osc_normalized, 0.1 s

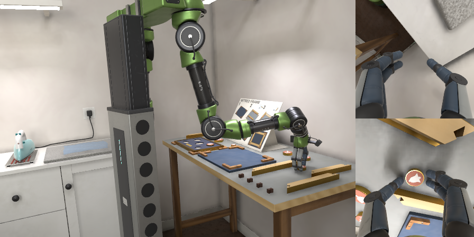R 482 -457 859, -1 1 -100, -98 -22 0, 46, tips 0 -32 146, 12 31 147, -12 31 147. L 180 676 944, 0 0 -100, -56 83 0, 50, tips 0 34 145, 12 -33 147, -12 -33 147. Base. Camera -621 -1159 1292, 54 83 -15, 83 -56 -6

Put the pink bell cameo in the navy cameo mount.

[0.000, 0.000, 0.000, 0.000, 0.000, 0.000, 0.44, 0.000, 0.000, 0.000, 0.000, 0.000, 0.000, 0.000, 0.000, 0.000, 0.000, 0.000, 0.000, 0.000, 0.000, 0.000, 0.20, 0.000, 0.000, 0.000, 0.000, 0.000, 0.000, 0.000, 0.000, 0.000, 0.000, 0.000, 0.000]
